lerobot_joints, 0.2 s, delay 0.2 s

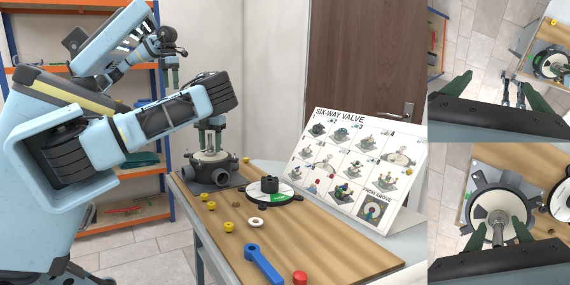R joints 136 7 -101 80 109 -84 41, 517 18 136, 0 1 -100, 49 -87 -1, 56. L joints 154 48 -93 85 -67 115 -138, 489 317 345, 0 0 -100, 0 -100 0, 110. Torso joints 387. Base. Camera 59 -871 442, 45 85 -28, 88 -48 -3
{"right_j1.pos": 136.0, "right_j2.pos": 7.2, "right_j3.pos": -101.2, "right_j4.pos": 80.4, "right_j5.pos": 109.0, "right_j6.pos": -83.8, "right_j7.pos": 41.2, "right_grip.pos": 51, "left_j1.pos": 154.4, "left_j2.pos": 47.9, "left_j3.pos": -93.0, "left_j4.pos": 85.0, "left_j5.pos": -66.6, "left_j6.pos": 115.2, "left_j7.pos": -138.1, "left_grip.pos": 100, "t1.pos": 387.5, "forward.pos": 0.0, "left.pos": 0.0, "turn_left.pos": 0.0}

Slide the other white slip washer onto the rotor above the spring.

{"right_j1.pos": 137.8, "right_j2.pos": 7.2, "right_j3.pos": -99.3, "right_j4.pos": 79.1, "right_j5.pos": 110.4, "right_j6.pos": -86.8, "right_j7.pos": 40.5, "right_grip.pos": 51, "left_j1.pos": 154.4, "left_j2.pos": 47.9, "left_j3.pos": -93.0, "left_j4.pos": 85.0, "left_j5.pos": -66.6, "left_j6.pos": 115.2, "left_j7.pos": -138.1, "left_grip.pos": 100, "t1.pos": 387.5, "forward.pos": 0.0, "left.pos": 0.0, "turn_left.pos": 0.0}
